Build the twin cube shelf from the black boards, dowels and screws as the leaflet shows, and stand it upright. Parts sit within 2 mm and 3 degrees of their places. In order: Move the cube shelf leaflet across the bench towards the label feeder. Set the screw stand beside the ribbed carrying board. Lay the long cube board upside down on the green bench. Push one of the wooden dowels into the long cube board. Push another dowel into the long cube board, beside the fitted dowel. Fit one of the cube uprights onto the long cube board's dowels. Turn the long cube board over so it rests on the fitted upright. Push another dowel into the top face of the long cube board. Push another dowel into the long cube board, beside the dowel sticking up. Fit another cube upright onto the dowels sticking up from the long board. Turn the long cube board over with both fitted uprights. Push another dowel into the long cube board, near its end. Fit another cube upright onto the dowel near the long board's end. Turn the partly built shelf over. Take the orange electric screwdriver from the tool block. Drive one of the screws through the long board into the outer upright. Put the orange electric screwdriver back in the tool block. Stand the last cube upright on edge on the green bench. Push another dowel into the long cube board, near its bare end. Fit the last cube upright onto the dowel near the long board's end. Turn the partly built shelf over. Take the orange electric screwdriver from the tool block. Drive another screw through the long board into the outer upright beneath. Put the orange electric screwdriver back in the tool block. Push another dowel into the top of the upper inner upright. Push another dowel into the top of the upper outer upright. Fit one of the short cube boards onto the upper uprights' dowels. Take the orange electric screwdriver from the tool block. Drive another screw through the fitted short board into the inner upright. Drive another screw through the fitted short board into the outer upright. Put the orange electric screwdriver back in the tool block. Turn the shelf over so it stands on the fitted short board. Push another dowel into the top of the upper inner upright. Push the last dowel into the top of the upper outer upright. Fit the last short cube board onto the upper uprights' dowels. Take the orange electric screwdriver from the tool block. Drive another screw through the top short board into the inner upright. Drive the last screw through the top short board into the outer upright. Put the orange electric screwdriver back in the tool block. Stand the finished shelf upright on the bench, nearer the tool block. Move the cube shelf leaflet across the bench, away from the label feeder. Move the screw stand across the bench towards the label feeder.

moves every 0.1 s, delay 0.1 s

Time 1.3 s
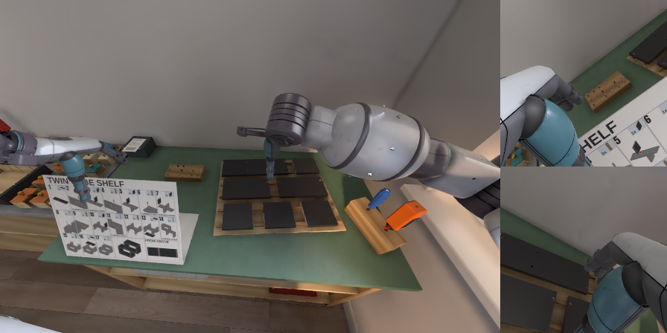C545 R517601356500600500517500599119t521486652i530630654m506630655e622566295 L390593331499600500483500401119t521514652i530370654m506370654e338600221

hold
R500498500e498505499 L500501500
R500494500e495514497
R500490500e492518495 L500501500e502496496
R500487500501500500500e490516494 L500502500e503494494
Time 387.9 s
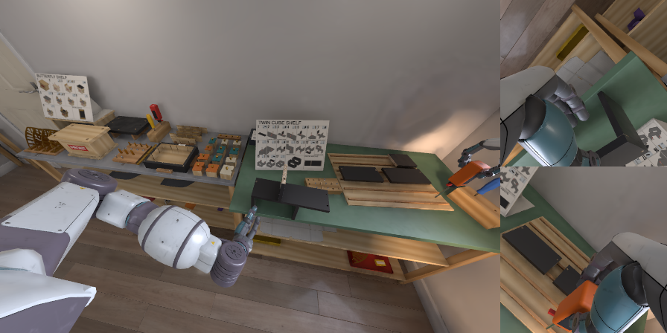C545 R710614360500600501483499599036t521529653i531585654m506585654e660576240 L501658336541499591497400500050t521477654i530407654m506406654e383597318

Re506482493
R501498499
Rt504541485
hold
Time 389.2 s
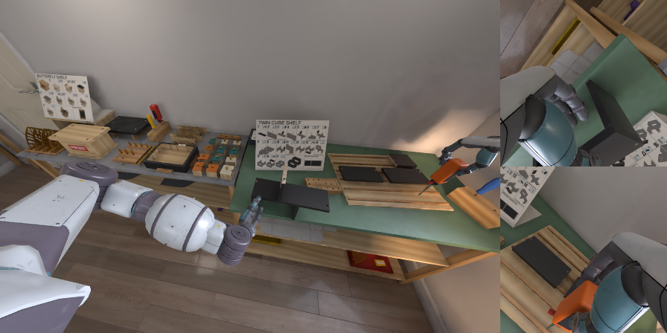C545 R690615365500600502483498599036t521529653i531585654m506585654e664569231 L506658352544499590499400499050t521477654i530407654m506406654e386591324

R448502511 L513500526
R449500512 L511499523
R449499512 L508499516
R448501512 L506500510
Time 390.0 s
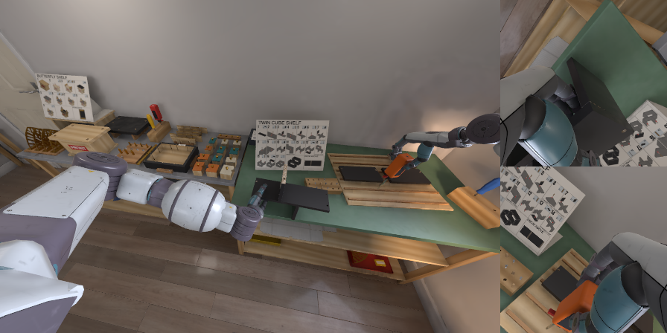C545 R650617374500600502483498599036t521529653i531585654m506585654e662573235 L513658364545499589499400500050t521477654i530407654m506406654e391589328

R449499512
R449500512
R448502512
R448501512
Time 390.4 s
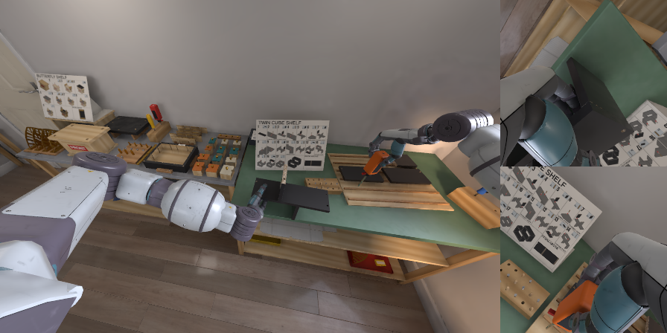C545 R629617378499600502482498598036t521529653i531585654m506585654e659578242 L513658364545500589499400500050t521477654i530407654m506406654e391589327

R448501511e488510524
R449500511e487509525
R449501511e486510526
R451503511
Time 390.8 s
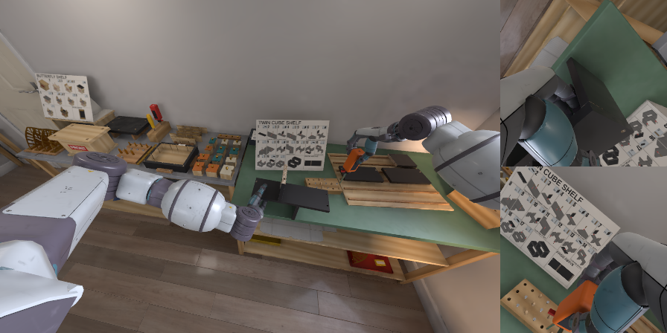C545 R605618384499600501482498598036t521529653i531585654m506585654e653584255 L513658365545499589499400500050t521477654i530407654m506406654e391589328

R458506510
R467508508t505541485i499476493m500483494
R479510504
R488509502501499500500
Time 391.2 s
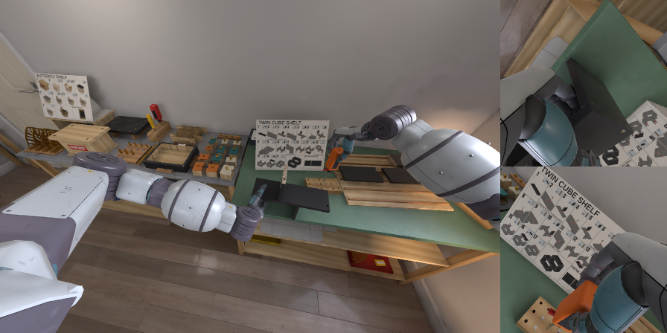C545 R589621388499600501482499598036t521530653i530585654m506585654e648588262 L513658364545500589499400500050t521477654i530407654m506406654e391589327

R496506500
R498503500
R500501500
hold
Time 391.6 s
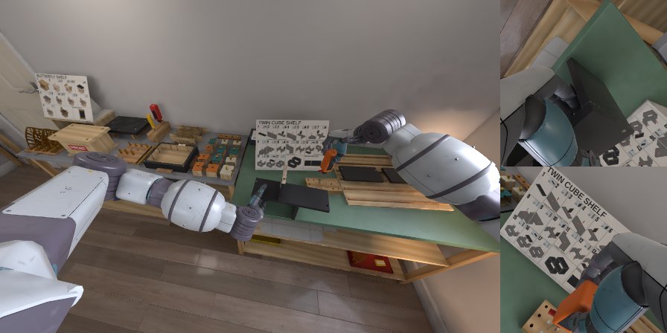C545 R587624388499600502482498598036t522530653i530585655m505585654e647589262 L513658364545500589499400500050t521477654i530407654m506406654e391589328

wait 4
R500498499
hold
hold
hold
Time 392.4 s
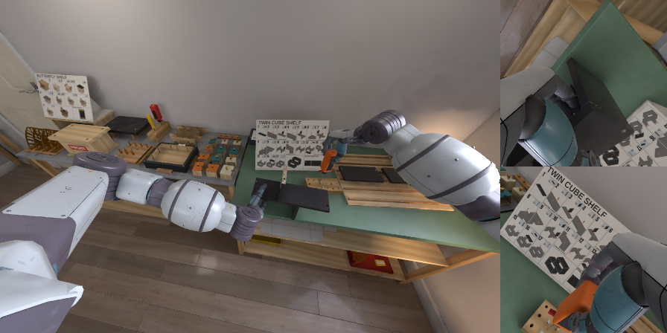C545 R587624388499600502482498598036t522530653i530585655m505585654e647589262 L513658364545500589499400500050t521477654i530407654m506406654e391589327

R499502500499500499500 L500501500
R498505500
R498509500 L500501500
R498510500499501500500
R499510499
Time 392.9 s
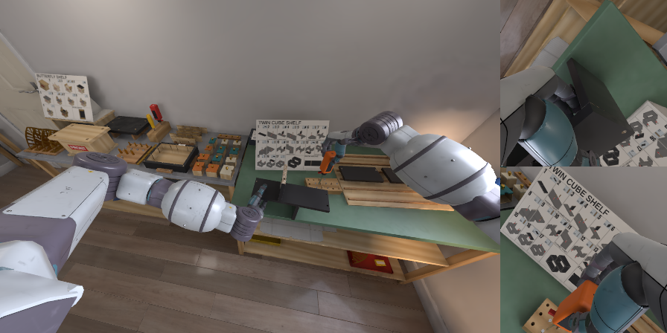C545 R587626388500600501482499598036t522530653i530585655m505585654e647590262 L513659364545500589499400500050t521477654i530407654m506406654e391589327

R499507499
R500505499
R499504500
R500504500
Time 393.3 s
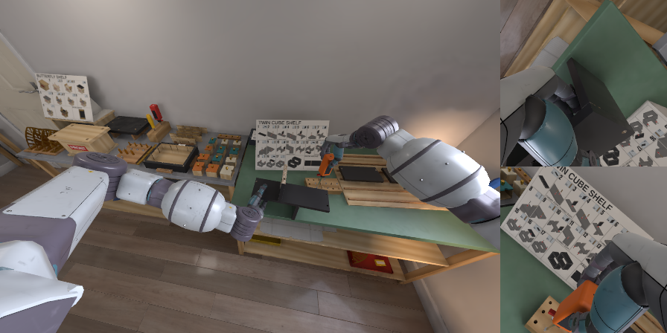C545 R586630388500600500482500598036t522530653i530585655m505585654e646592262 L513659364545500589499400500050t521477654i530407654m506406654e391589327

R500503500
R500504500
R500505500
hold
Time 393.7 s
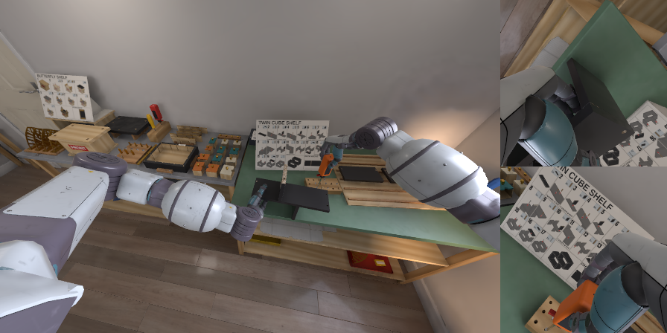C545 R586631388500600501482499598035t522530653i530585655m505585654e646592263 L513659365545500589499400500050t521477654i530407654m506406654e391589328

hold
L500500501
hold
hold
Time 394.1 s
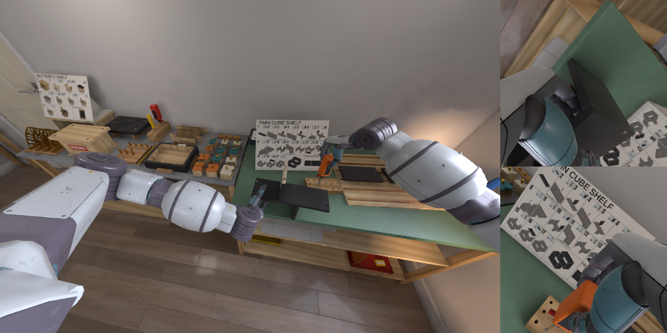C545 R586631388500600501482499598035t522530653i530585655m505585654e646592262 L513659364545500589499400500050t521477654i530407654m506406654e391589328

hold
Rt503540485i499475492m501483494
hold
hold
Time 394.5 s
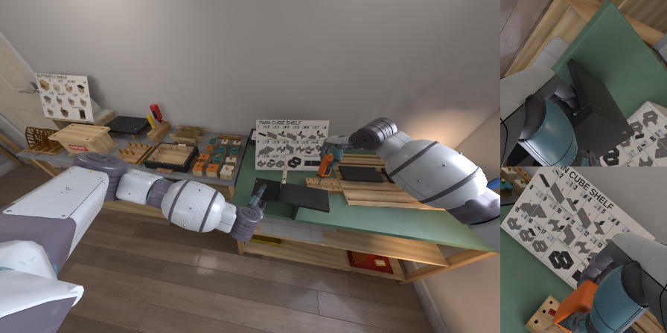C545 R586631388500600501482499598035t522530653i530585655m505585654e646592262 L513659364545500589499400500050t521477654i530407654m506406654e391589328

L501499501
hold
hold
hold
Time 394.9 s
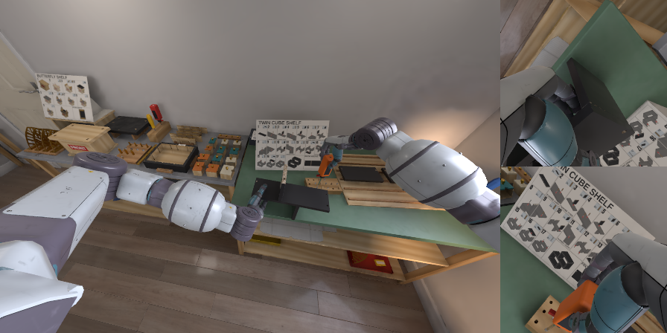C545 R586631388500600501482499598035t521530653i530585654m506585654e646592262 L513659365545500589499400500050t521477654i530407654m506406654e391589328

hold
R500500500
R500497500
R500492500
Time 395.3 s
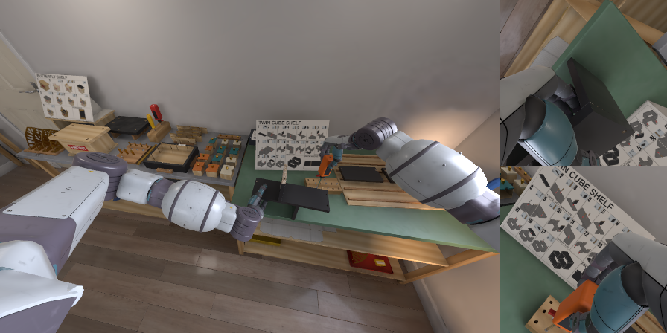C545 R586631388500600500482500598035t521530653i530585654m506585654e646592262 L513659364545500589499400500050t521477654i530407654m506406654e391589328

R500487500
R500485500
R500486499
R500486500
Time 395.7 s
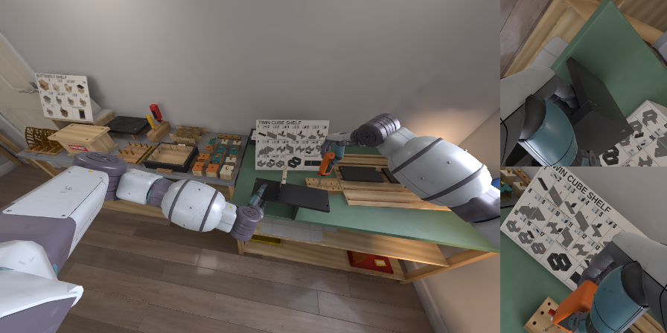C545 R586627388500600501482499598036t521530653i530585655m506585654e646591262 L513658365545499589499400500050t521477654i530407654m506406654e391589327

R500484500
R500481500e502490504
R500477500e502488505
R499478500
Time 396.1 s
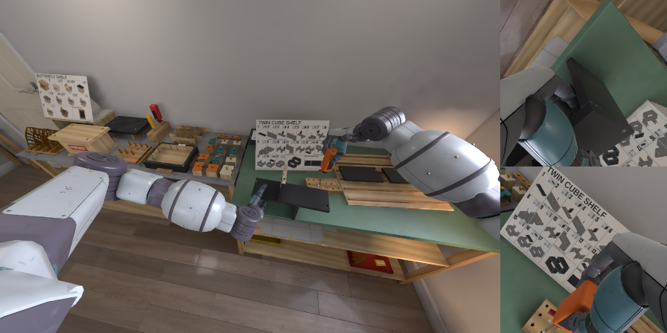C545 R586621388500600500482500598036t521530653i530585655m506585654e647589263 L513658364545500589499400500050t521477654i530407654m506406654e391589327

R499483499
R500491500
hold
R500499500
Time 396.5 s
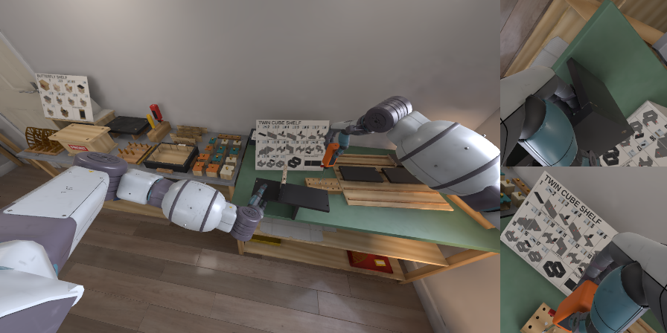C545 R586614388500600500482500598036t521530653i530585655m506585654e647586265 L513659365545500589499400500050t521477654i530407654m506406654e391589328

hold
hold
hold
R499494500
R497489500
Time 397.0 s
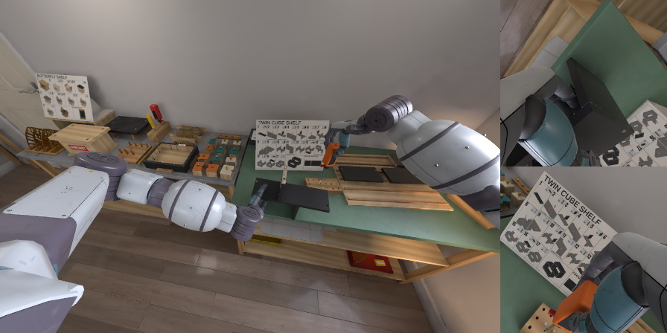C545 R586614388500600500482500598036t521530653i530585655m506585654e647586265 L513659365545500589499400500050t521477654i530407654m506406654e391589328

R490481499
R481476497
R471471496
R464470495
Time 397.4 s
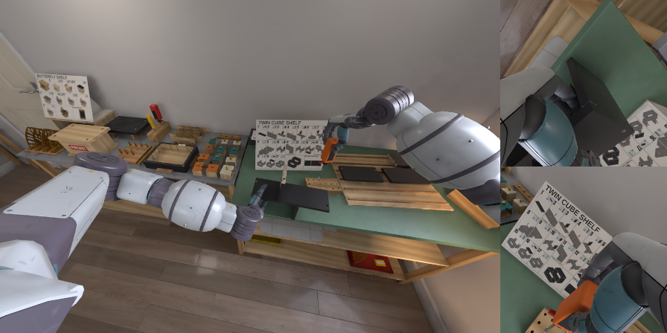C545 R581606387500600500482500598036t521530653i530585655m506585654e646584268 L513659365545499589499400500050t521477654i530407654m506406654e391589328

R461467495
R461464496
R464460496e487485528
R466457496e486481528
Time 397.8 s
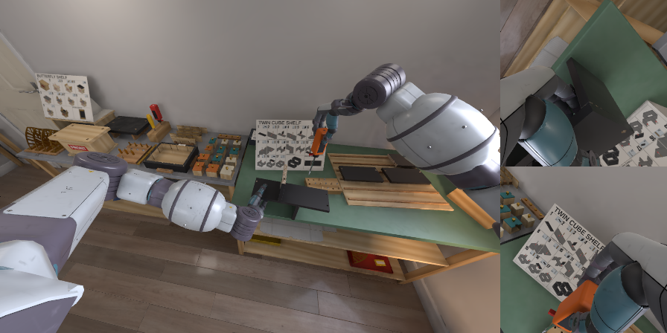C545 R566593385500600501482499598035t521530653i530585655m506585654e641582277 L513659365545499589499400500050t521477654i530407654m506406654e391589328

R468455496
R468453496
R468455495t502540485
R467456496
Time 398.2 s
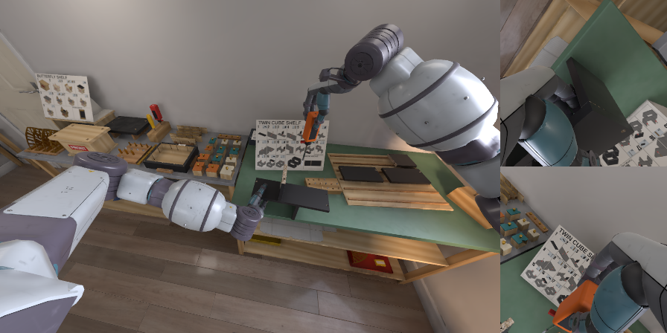C545 R552575384500600500482500598035t521530653i530585655m506585654e635574289 L513659365545499589499400500050t521477654i530407654m506406654e391589328

R466457496
R463464495
R460476494e476483525
R458490494e476490522
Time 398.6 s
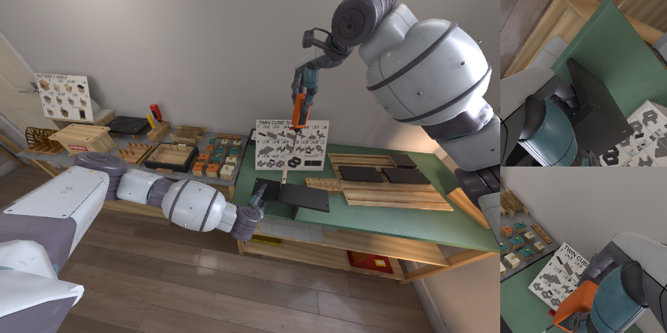C545 R538559382500600500482500598036t521530653i530585655m506585655e626566300 L513659365545499589499400500050t521477654i530407654m506406654e391589328

R459507495e478501517
R461522495e480511513 L500500500
R466534496e483518508
R469541495e486523504
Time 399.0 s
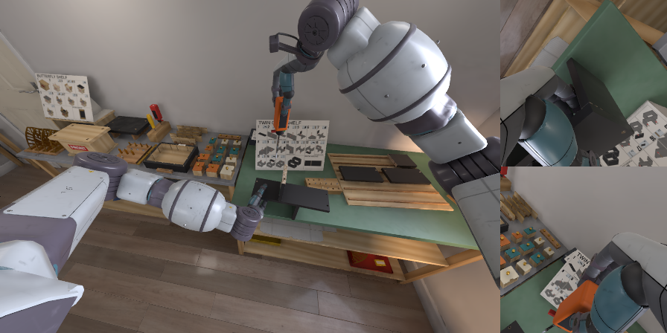C545 R520566379500600500482500598036t521530653i530585655m506586655e615567308 L513659364545500589499400500050t521477654i530407654m506406654e392589327

R473544496e488525501
R475546496e490526499
R480545497e492525497
R485540497e495522495
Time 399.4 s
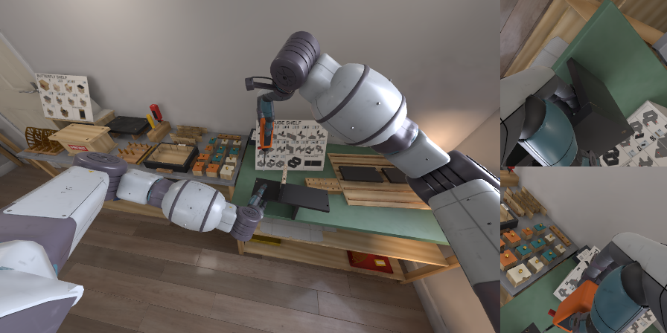C545 R509585378500600500482500598036t521530653i530585655m506586655e610578308 L513659365545500589499400500050t521477654i530407654m506406654e391589328

R491531498
R496522499
R499512499
R500504500
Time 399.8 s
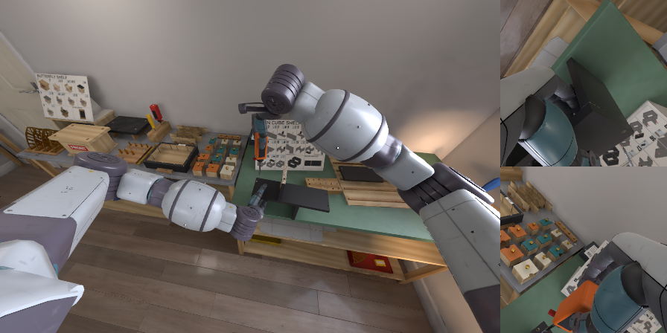C545 R507595378500600500482500598036t521530653i530585655m506586655e610583307 L513659365545500589499400500050t521477654i530407654m506406654e391589328

hold
R500500500
hold
hold
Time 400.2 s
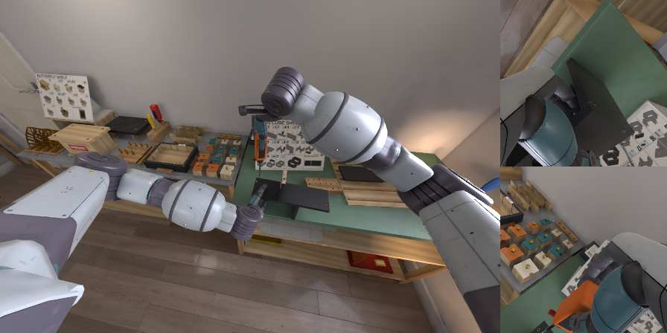C545 R507596378500600500482500598036t521530653i530585655m506586655e610584307 L513659365545500589499400500050t521477654i530407654m506406654e391589328

R498499500
R495500500501500500500
R493501500
R493502499502499500500
R496502500
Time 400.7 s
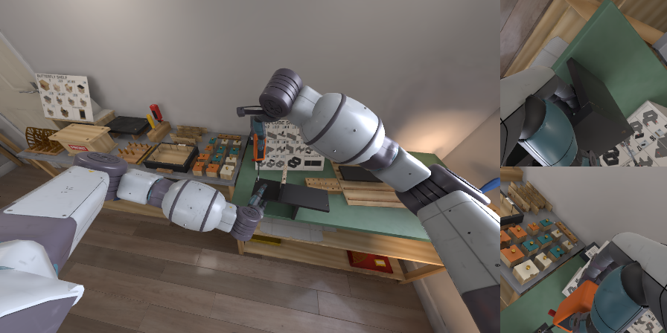C545 R505596378500600501482499598036t521530653i530585655m506586655e609584307 L513659365545500589499400500050t521477654i530407654m506406654e391589328

R499502500
R500501500
hold
hold
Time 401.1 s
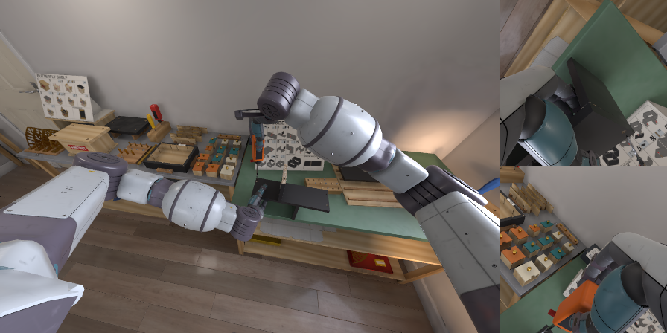C545 R504597378500600502481498598036t521530653i530585655m506586655e608585307 L513659365545500589499400500050t521477654i530407654m506406654e391589328

hold
R500500500
R500501500
R501503500t504540486m501482493
R501503499
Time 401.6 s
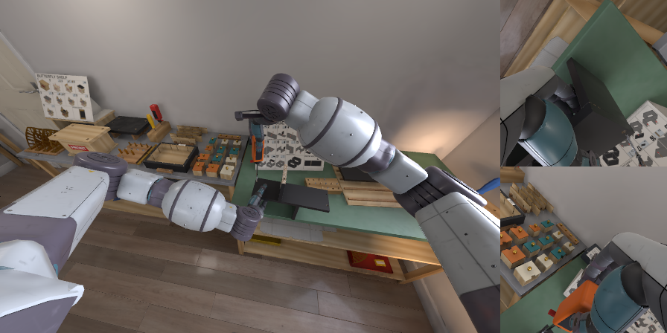C545 R504598378500600502481498598036t521530653i530585655m506586655e608585307 L513659365545500589499400500050t521477654i530407654m506406654e391589328

R500503499
R500502499
R500502500
R500503500
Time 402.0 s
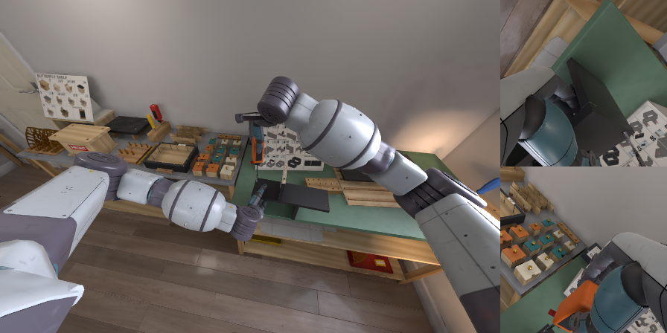C545 R504600378500600502481498598036t521530653i530585655m506585655e609586306 L513659365545500589499400500050t521477654i530407654m506406654e391589328

hold
hold
hold
R500501500
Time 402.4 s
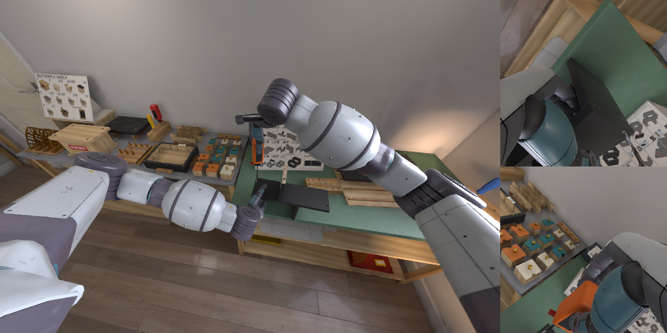C545 R504601378500600502481498598036t521530653i530585655m506585655e609587306 L513659365545500589499400500050t521477654i530407654m506406654e391589328

R500504500
R500505500
R500505500
R500505500
